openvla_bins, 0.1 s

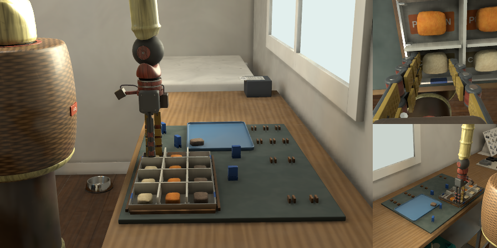R -91 76 1317, 3 96 28, -4 28 -96, 44. Camera 487, -2 -96 -28

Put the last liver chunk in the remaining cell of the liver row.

130 120 129 128 135 130 90
